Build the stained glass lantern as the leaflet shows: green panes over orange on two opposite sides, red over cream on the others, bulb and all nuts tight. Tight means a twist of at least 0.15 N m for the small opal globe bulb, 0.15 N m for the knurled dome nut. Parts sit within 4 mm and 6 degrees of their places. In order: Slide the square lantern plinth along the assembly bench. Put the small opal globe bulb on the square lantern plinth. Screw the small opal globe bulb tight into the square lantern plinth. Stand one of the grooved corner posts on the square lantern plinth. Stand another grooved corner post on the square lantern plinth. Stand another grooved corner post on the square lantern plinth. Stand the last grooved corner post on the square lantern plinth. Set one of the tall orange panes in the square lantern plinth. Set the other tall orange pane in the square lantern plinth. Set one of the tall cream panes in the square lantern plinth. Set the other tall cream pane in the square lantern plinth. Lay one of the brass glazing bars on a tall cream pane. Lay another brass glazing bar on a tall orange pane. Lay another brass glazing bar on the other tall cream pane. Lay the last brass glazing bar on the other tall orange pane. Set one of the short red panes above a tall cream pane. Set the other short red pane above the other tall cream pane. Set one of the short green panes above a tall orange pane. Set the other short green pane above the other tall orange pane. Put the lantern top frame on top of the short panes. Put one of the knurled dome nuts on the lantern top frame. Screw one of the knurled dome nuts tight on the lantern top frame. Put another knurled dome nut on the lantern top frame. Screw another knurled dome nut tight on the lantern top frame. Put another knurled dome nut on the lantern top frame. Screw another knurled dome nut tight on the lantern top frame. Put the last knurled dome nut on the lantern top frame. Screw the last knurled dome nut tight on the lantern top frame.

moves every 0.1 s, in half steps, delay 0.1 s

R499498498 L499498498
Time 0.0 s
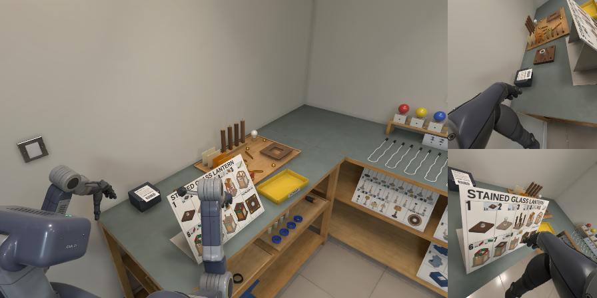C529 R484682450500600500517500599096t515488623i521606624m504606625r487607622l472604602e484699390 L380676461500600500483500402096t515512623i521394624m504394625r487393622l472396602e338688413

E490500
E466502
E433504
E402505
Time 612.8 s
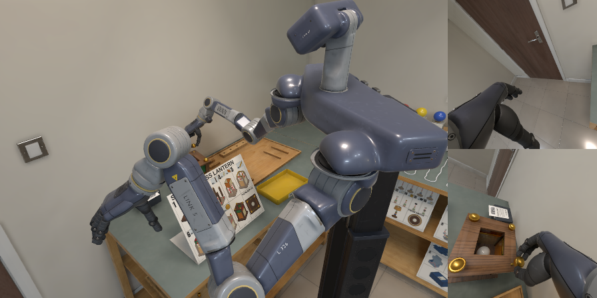C529 R451680583500600500401500486018t515529624i524561625m506562625r490543556l478542550e527640534 L443614367500600500600500506096t515512623i521394624m504394625r487393622l472396602e499626336

hold
hold
hold
hold
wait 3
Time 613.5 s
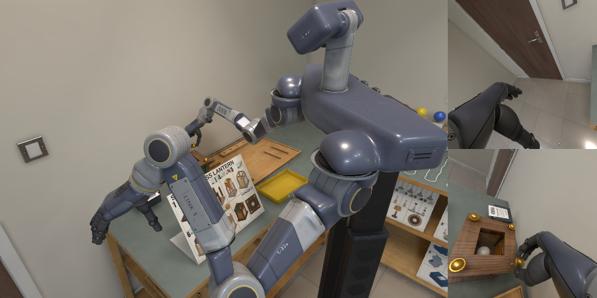C529 R451680583500600500401500487018t515529624i524562625m506562625r490543556l478542550e527641534 L443614367500600500600500506096t515512623i521394624m504394625r487393622l472396602e499626336

hold
R503500497
R501504496
R501506496
R500508497m500496499
R501508499
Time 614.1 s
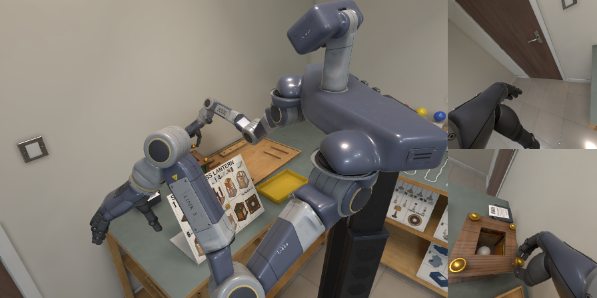C529 R451682583500600500401500487018t515529624i524562625m506562625r490543556l478542550e527641533 L443614367500600500600500506096t515512623i521394624m504394625r487393622l472396602e499626336

R500508497
R501508496
R503508497
R503506497
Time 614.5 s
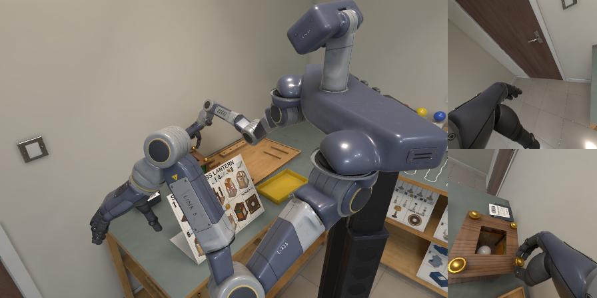C529 R451684583500600500401500487018t515529624i524562625m506562625r490543556l478542550e527641533 L443614367500600500600500506096t515512623i521394624m504394625r487393622l472396602e499626336

R501506499
R501508499
R501508499
R503504497
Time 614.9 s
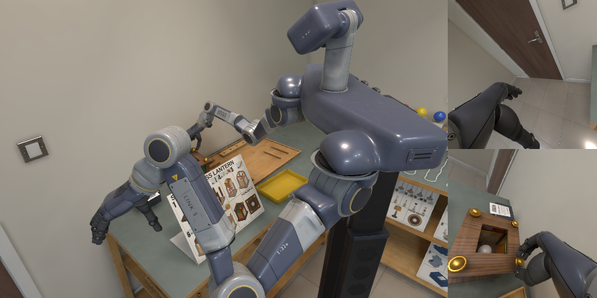C529 R451686583500600500401500487018t515529624i524562625m506562625r490543556l478542550e527642532 L443614367500600500600500506096t515512623i521394624m504394625r487393622l472396602e499626336

R503500497
hold
hold
R503500497500504500500
R503500497500510500500
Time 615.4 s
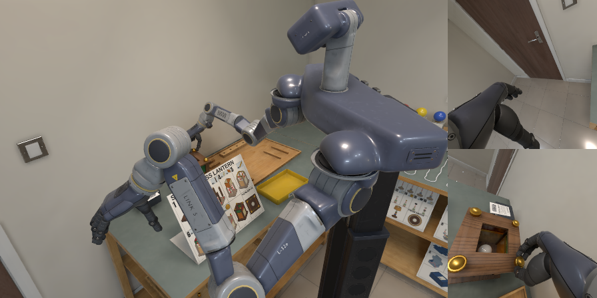C529 R451687583500600500401500487018t515529624i524562625m506562625r490543556l478542550e527642532 L443614367500600500600500506096t515512623i521394624m504394625r487393622l472396602e499626336

R503500497500522500500
R501500499500534500500
R501500499500548500500
R501500499500560500500
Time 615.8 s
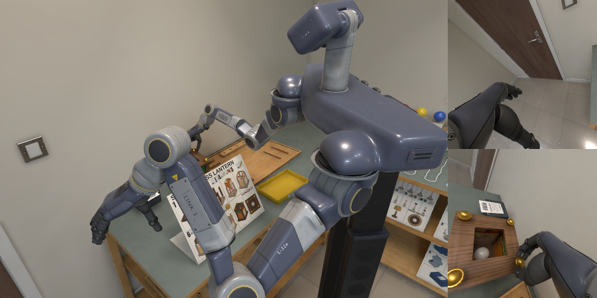C529 R451687583500600500400500507018t514529624i524561625m506562625r490543556l478542550e529646529 L443614367500600500600500506096t515512623i521394624m504394625r487393622l472396602e499626336

R501500499500566500500
R501500499500568500500
R501500499500570500500e497520475
R501500499500572500500
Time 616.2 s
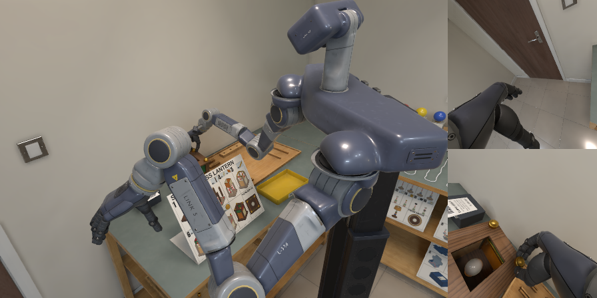C529 R451687583499600500416500554018t514529624i524561625m506562625r490543556l478542550e531653522 L443614367500600500600500506096t515512623i521394624m504394625r487393622l472396602e499626336

R501500499501574499500
R501500499501574499500
R501500501500574500500
R501500501500574500500
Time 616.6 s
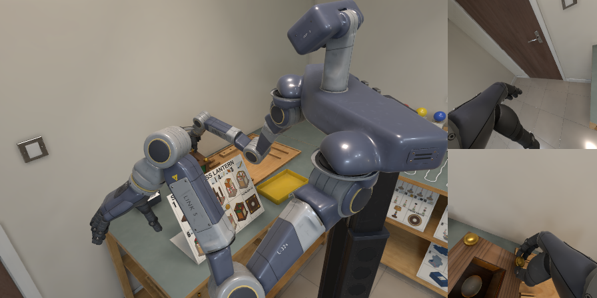C529 R451687583499600500457500590018t514529624i524561625m506563625r490543556l478542550e528655517 L443614367500600500600500506096t515512623i521394624m504394625r487393622l472396602e499626336

R503500500500578500500e449472507
R503500500499580499500
R503500500500576497500
R503498500501572499500
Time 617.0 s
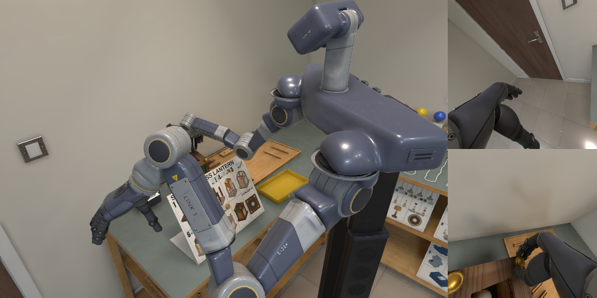C529 R451687583500600500514500599018t514529624i524561625m506562625r490543556l478542550e517650518 L443614367500600500600500506096t515512623i521394624m504394625r487393622l472396602e499626336

R503498500500560500500
R503498500500544500500t504509498
R503498500500528500500t504508499i499496499
R503498500500516500500l500500501
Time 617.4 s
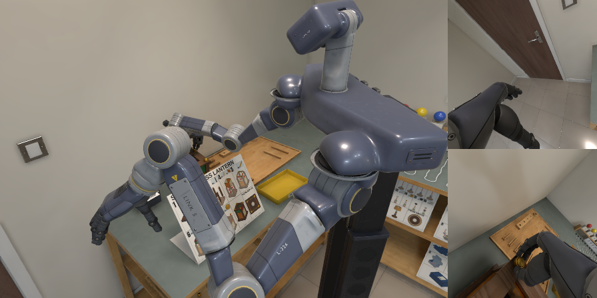C529 R451687583500600500552500585018t514529624i524561625m506562625r490543556l478542550e506640519 L443614367500600500600500506096t515512623i521394624m504394625r487393622l472396602e499626336

R503500497500508500500m500497499
Rt502509498
hold
R503500500t501509497m500496498
Rt501510497i499495498
Rt501508498i499496499
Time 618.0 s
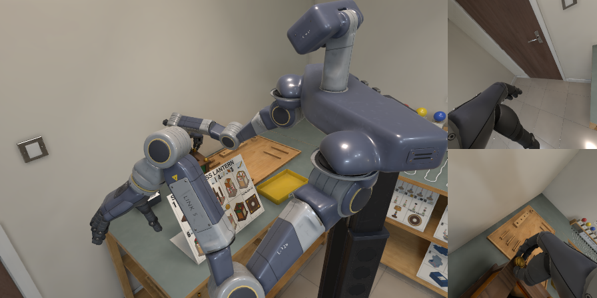C529 R451687583500600500557500582018t515528624i524561625m506562625r490543556l478542551e503637519 L443614367500600500600500506096t515512623i521394624m504394625r487393622l472396602e499626336

R504498498500496500500t501503500i500499500m500499500
R504498498500492500500t500499500i500501500m500501500
R504500498500480500500t500498500i500502500m500503500
R503500497500466500500t500497500i500504500m500504500
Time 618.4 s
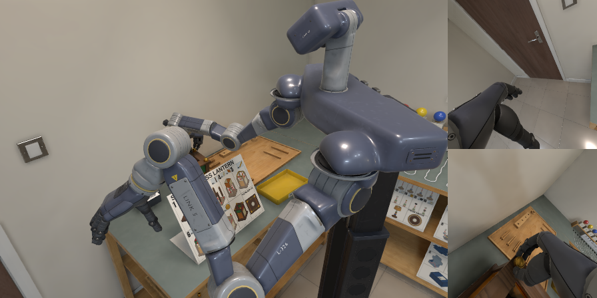C529 R451687583500600500553500585020t516527625i524562625m506563625r490543556l478542551e504638519 L443614367500600500600500506096t515512623i521394624m504394625r487393622l472396602e499626336

R503498497500446500500t500497500i500504500m500504500
R501496499499428501500t500498500i500504500m500504500
R503498500499414501500t499500500i500503500r500499502l500500503e571548495
R503498500501408501500t500501500r500498506l501498505
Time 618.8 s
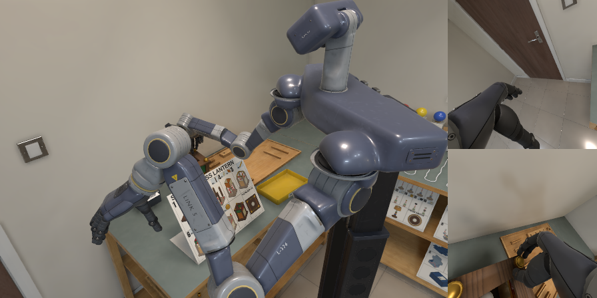C529 R451687583500600499509501600028t515524624i524567625m506568625r490543556l478542551e514648517 L443614367500600500600500506096t515512623i521394624m504394625r487393622l472396602e499626336

R501498499501408501500r500498504l501497504
R501498499500410500500r500498506l501498504
R501498499500414500500r500499505l501499503
R501498499499416501500
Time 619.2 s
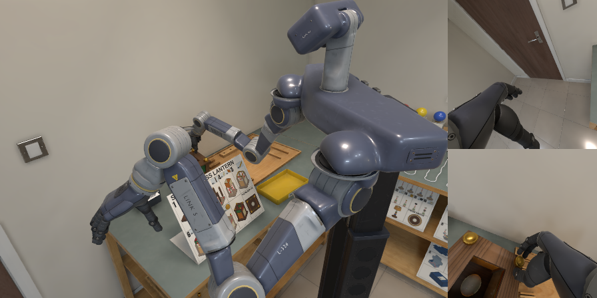C529 R451688583501600500444501583028t515525624i524568625m506569625r490540562l478539557e527655517 L443614367500600500600500506096t515512623i521394624m504394625r487393622l472396602e499626336

R501498499499418501500l500500502e521484533
R503498500500418503500r500500501
R503498500499420501500l500500501
R503498500499426501500
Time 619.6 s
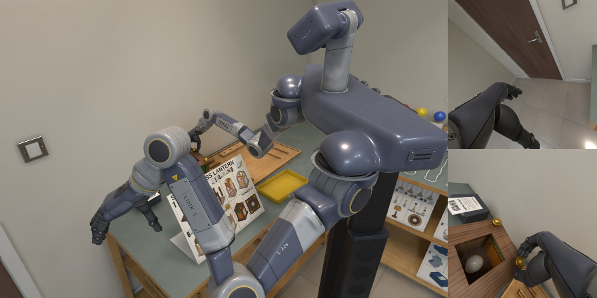C529 R451688583500600500406500534028t515525624i524568625m506569625r490540566l478539559e532652524 L443614367500600500600500506096t515512623i521394624m504394625r487393622l472396602e499626336

R501496499499436501500
R503496497500448500500t500504500i500496500m500496500
R503496497500464500500t500505500i500495500
R503498497500482500500t500505500i500495500m500495500
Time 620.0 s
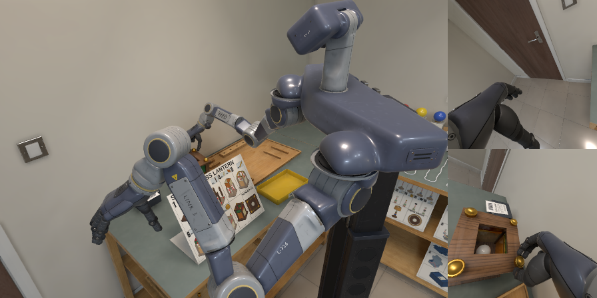C529 R451688583500600500400500493027t515526624i524567625m506568625r490540566l478539560e528643532 L443614367500600500600500506096t515512623i521394624m504394625r487393622l472396602e499626336

Rt500501500i499500500m500501500
R503498497500504500500t500505498i499498499m500499499r500500499l500500499
R501498499500514500500t500509497i499496498m500497498r500500497l501500497
R501498499500526500500
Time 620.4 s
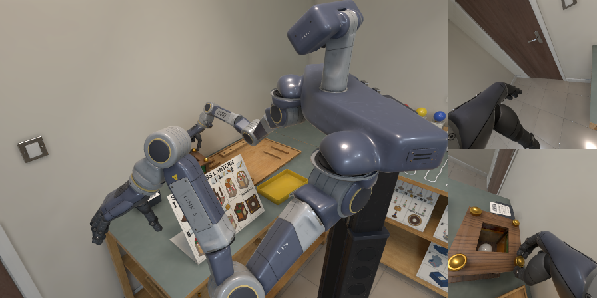C529 R451687583500600500401500486021t515529624i523564625m506565625r490540566l478539559e527641533 L443614367500600500600500506096t515512623i521394624m504394625r487393622l472396602e499626336

R501496499500544500500t501509498i500495499r500500497l501501497
R501496499500558500500t501506499i500497500m500498500r500500497l501501497
R501496499501564501500
R501498499501568501500t502508498i499497499r500500497l500500498
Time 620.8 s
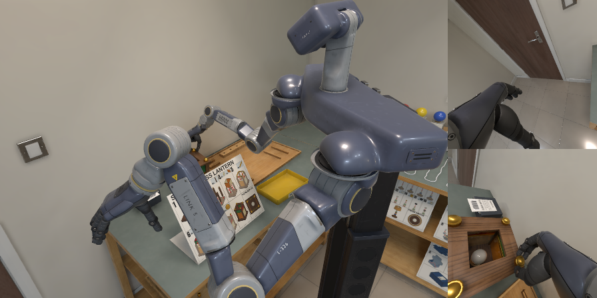C529 R451688583500600500403501523019t514530624i524563625m506564624r490540561l479540555e530648528 L443614367500600500600500506096t515512623i521394624m504394625r487393622l472396602e499626336

R501498499500572500500t502509498i499496499m500497499l500500498
R501498499500574500500t502510498i499495499r500501497l500500498
R501498499500576500500l500501498e485508481
R501498499500576500500t503511497i499494498m499496498
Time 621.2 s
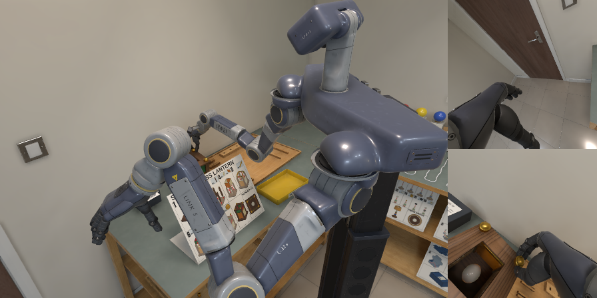C529 R451688583500600500429500571018t515530624i524563625m507564625r490541558l479540553e531655520 L443614367500600500600500506096t515512623i521394624m504394625r487393622l472396602e499626336

R503498500500578500500r499501499
R503498500500580500500
R501498501500584497500m500496499r500501499l500501499
R503498500500586497500
